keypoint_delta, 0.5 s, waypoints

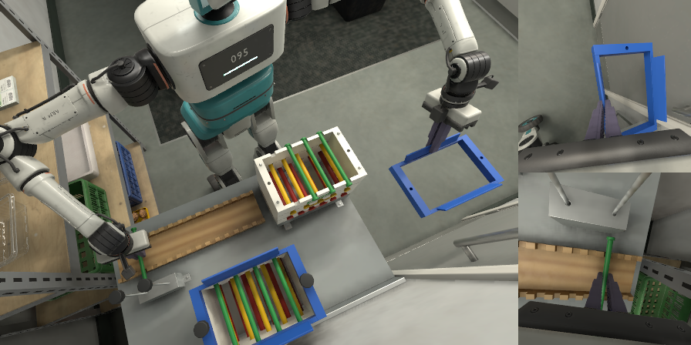R -430 875 67, -16 99 -7, -91 -17 -38, 10. L 498 734 367, 13 94 -32, 36 -34 -87, 5. Base. Camera 912, -4 93 37, 100 4 0

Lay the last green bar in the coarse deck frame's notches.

R605410572498499504516504511 L499499501500500503503498495 B500500500
